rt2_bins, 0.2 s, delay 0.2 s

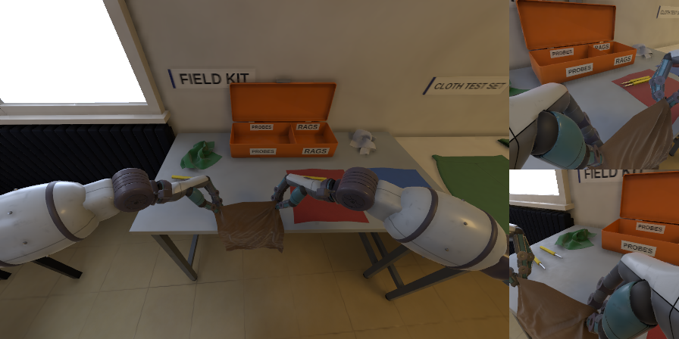R 549 -81 925, -16 53 -83, 95 31 1, 0, tips 21 57 150, 32 69 154, 6 68 153. L 544 129 922, -17 -53 -83, -95 31 0, 0, tips 20 -50 154, 28 -65 155, 6 -62 155. Base. Head 0 45. Camera 196 0 1447, 71 0 -71, 0 -100 0

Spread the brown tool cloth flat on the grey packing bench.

0 144 127 117 122 127 119 255 128 128 128 128 128 128 128 128 128 144 128 117 134 127 138 255 128 128 128 128 128 128 128 128 128 128 128 128 128 128
